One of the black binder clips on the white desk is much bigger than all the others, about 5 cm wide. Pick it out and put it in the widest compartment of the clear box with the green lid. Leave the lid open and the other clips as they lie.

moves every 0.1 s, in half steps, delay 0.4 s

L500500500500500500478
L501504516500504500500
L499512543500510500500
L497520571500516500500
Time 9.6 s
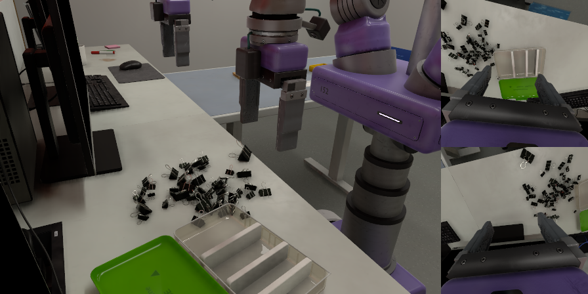C527 R475545446500600500541500409094e535458481 L517553363500600500541500409094e580457379

L498528591500520500500
L500532601500522500500
L498534604500522500500
L498536604500522500500
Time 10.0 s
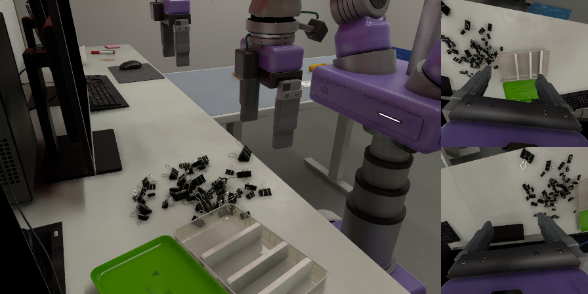C527 R475545446500600500541500409094e535458481 L517555372500600500534500406094e579456382

L498538602500522500500
L500540599500522500500
L500542599500522500500
L500544599502522500500
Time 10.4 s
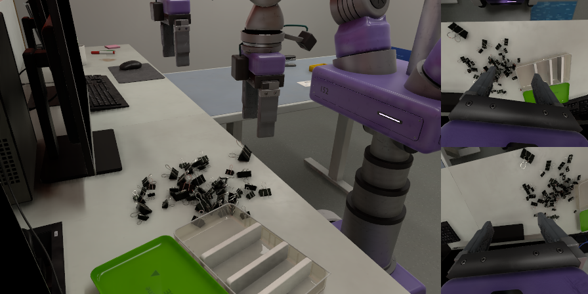C527 R475545446500600500541500409094e535458481 L517563395500600500518500402072e575457391

L499546597502522500500
L499550595500524502500
L499552593500524502500
L499550583500520500500
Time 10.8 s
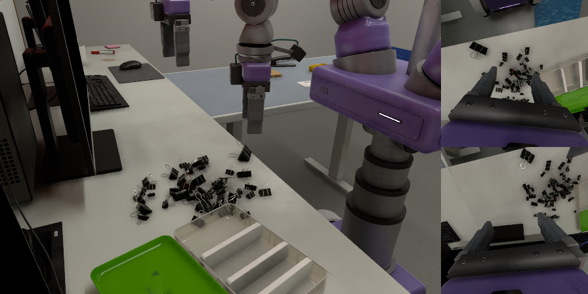C527 R475545446500600500541500409094e535458481 L517574420501600500498500400072e568461402

L498544565500516500500
L499530545500510502500
L500516524502506502500
L500508510
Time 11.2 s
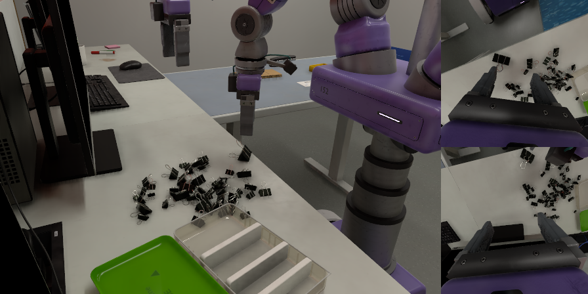C527 R475545446500600500541500409094e535458481 L517584437500600499483500401072e561469415

L498504502500502500500
hold
hold
L500504498
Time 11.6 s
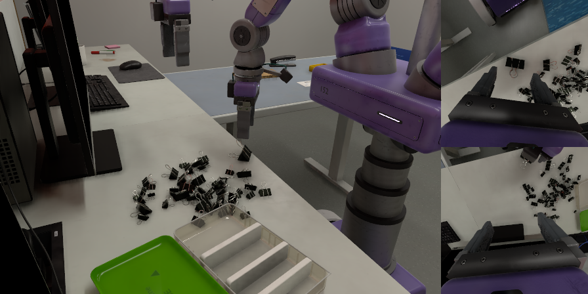C527 R475545446500600500541500409094e535458481 L517589444500600500478500403072e559472419

L499528496
L499554496500502500500
L500562498
L500556498
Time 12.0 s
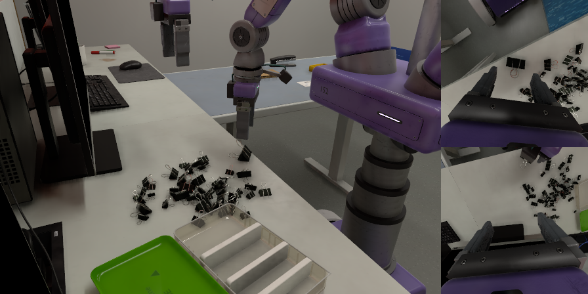C527 R475545446500600500541500409094e535458481 L517590444500600500477500403072e559473419

L500542498
L500528500500500500460
L500516500500500500460
L498508500500500500460
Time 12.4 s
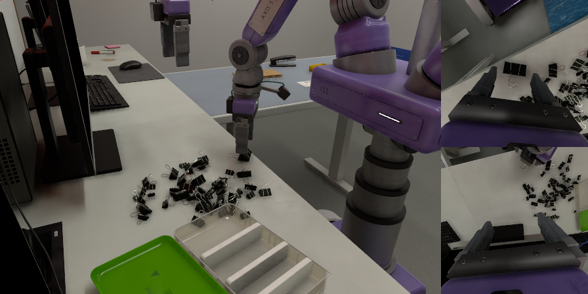C527 R475545446500600500541500409094e535458481 L517602443500600500476500403072e554481421

hold
L500500500500500500460
L500500500500500500460
L500500500500500500490
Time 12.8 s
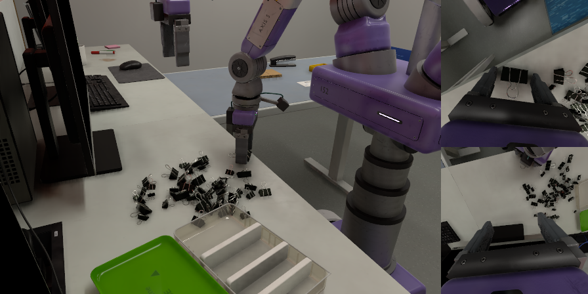C527 R475545446500600500541500409094e535458481 L517605443500600500476500403067e553485422

L500500500500500500490
L500500500500500500490
hold
hold
hold
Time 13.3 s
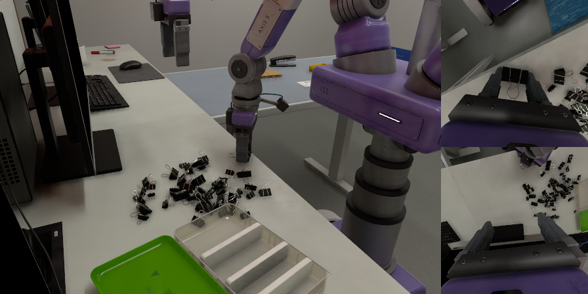C527 R475545446500600500541500409094e535458481 L517606443500600500476500403050e553485422

hold
L500476500
L500452498500502500500
L497428484500510500500
L495416466500518500500
L490430439500520500500
L486454413500522498500
L482474402500522498500
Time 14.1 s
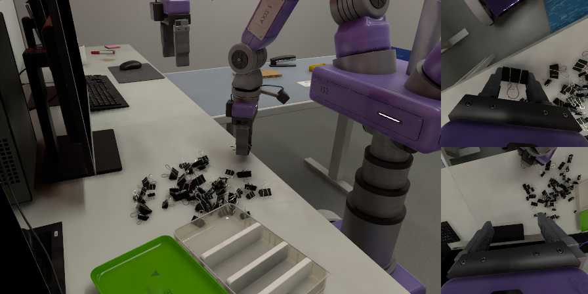C527 R475545446500600500541500409094e535458481 L516593441500600500471500404050e556478419

L480488398500522500500
L481496396500522500500
L481500396500520500500
L479504396498520500500
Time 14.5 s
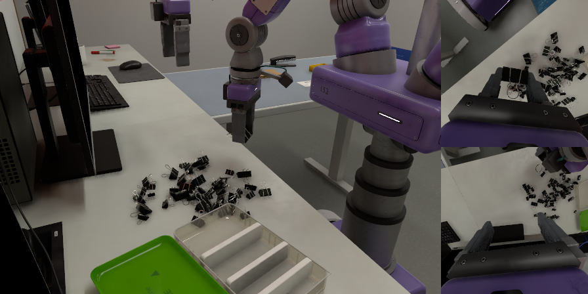C527 R475545446500600500541500409094e535458481 L513584422500600500456500410050e560471404

L479506396498522500500
L482508398500522500500
L482512398500520500500
L482514398500520500500
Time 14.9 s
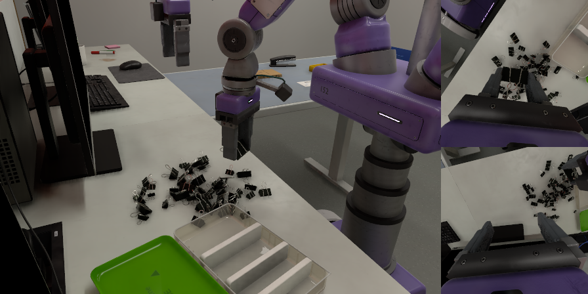C527 R475545446500600500541500409094e535458481 L509584401500600500443500418050e561474388

L482516402500522500500
L484518415500518502500
L488518435500514502500
L491512459498510500500
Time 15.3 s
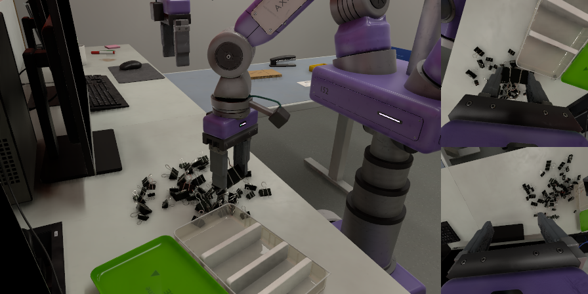C527 R475545446500600500541500409094e535458481 L504587375501600500429501430050e562481375

L495506479
hold
hold
L500500500
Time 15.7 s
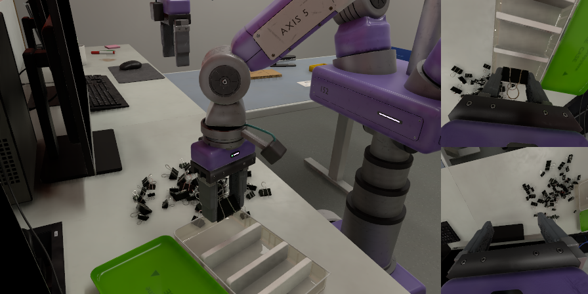C527 R475545446500600500541500409094e535458481 L501590363500600500422500437050e563489368

hold
L500504500
L500524500
L500544500
L500550500
L500546498
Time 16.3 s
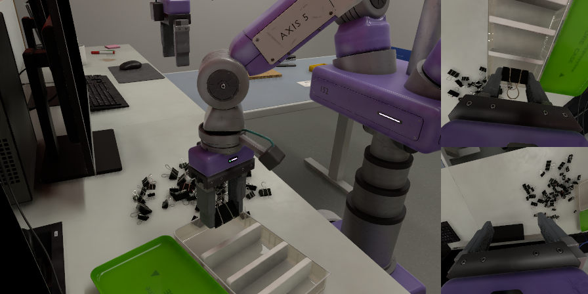C527 R475545446500600500541500409094e535458481 L501590362500600500422500437050e563489368

L500536498
L500526500
L500516500
L500510502500502500516
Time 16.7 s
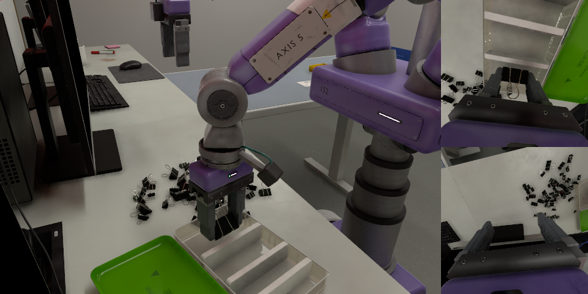C527 R475545446500600500541500409094e535458481 L501600363500600500423500437050e560496368

hold
hold
hold
L500500500
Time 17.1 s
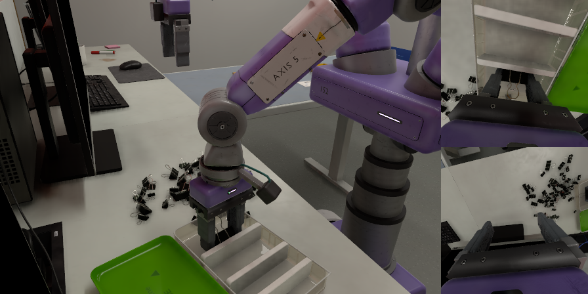C527 R475545446500600500541500409094e535458481 L501605362500600500422500437050e559499368

hold
hold
hold
L500478500
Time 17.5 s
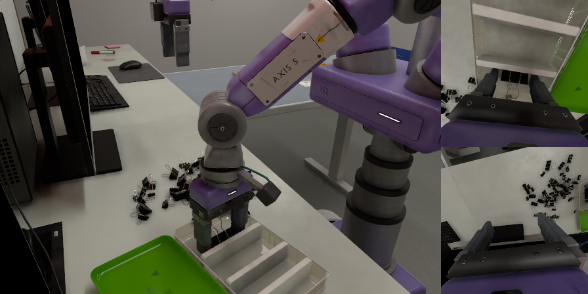C527 R475545446500600500541500409094e535458481 L501605363500600500422500437066e559499368

L500450500
L500424500
L500410500500500500528
L500416500
L500432500
L500456500
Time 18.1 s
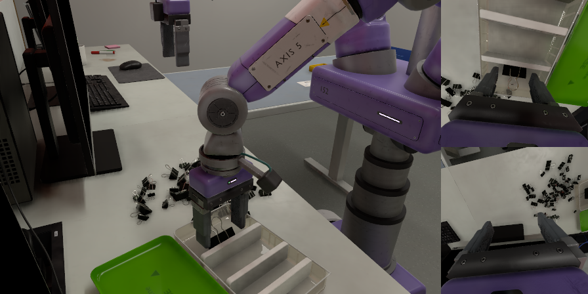C527 R475545446500600500541500409094e535458481 L501592362500600500422500437066e562492368

L500478500
L500492500
hold
hold
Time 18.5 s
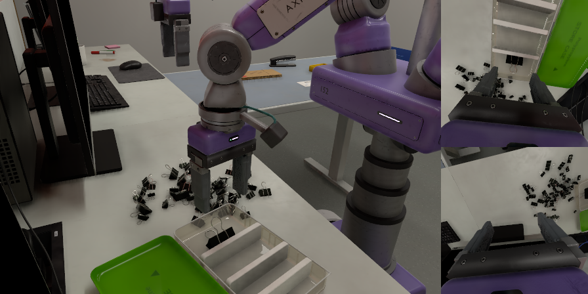C527 R475545446500600500541500409094e535458481 L501580362500600500422500437083e566483368

hold
hold
hold
hold
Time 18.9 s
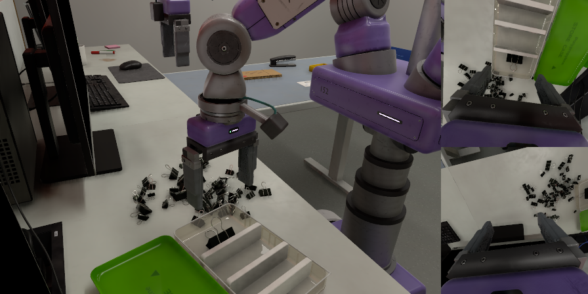C527 R475545446500600500541500409094e535458481 L501579363500600500422500437094e566482368

hold
hold
hold
hold
